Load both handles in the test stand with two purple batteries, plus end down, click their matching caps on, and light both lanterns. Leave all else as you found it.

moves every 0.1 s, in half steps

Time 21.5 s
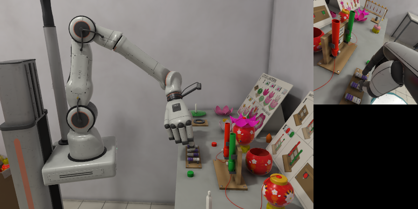C515 R530602468525597497488500401006t521546676i523586678m509562606r486557594l469556585e428484492

R496526474500500498500
R495528480
R496530484
R497528489
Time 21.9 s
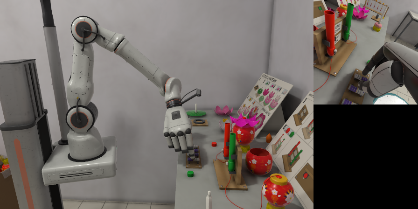C515 R530608463526597497489500401006t521546676i523586678m509562606r486557594l469556585e431485492

R497526495
R497520497
R498512500
hold
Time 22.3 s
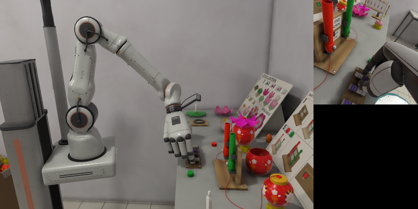C515 R530613463526596497488500401005t521548676i523586678m509562606r486557594l469556585e433485492

hold
Rt500503501i500497501
hold
Rt500504500i500495500
Rt500506500i500493500
